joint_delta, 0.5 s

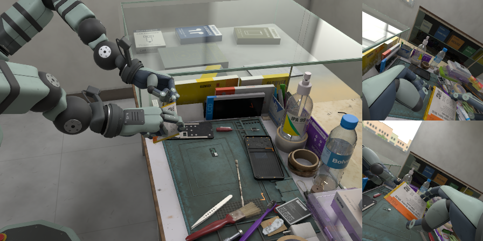R joints 158 23 35 131 37 32 22, 529 -124 169, 51 29 -81, 86 -25 45, 57, tips 12 5 104, 20 74 105, 5 74 105, -9 36 47. L joints 124 30 66 110 26 22 43, 561 -47 187, 22 -92 -31, -92 -31 24, 0, tips 18 -37 67, 15 -40 105, 5 -37 62, -8 -34 56. Torso joints 526. Camera 446 -674 620, 17 78 -61, 98 -21 0

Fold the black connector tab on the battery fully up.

R500500500500500500500485t503534494i499482499m500484498r500500500 L512501505507511496512500t500500500i500500500m499500500r500500500
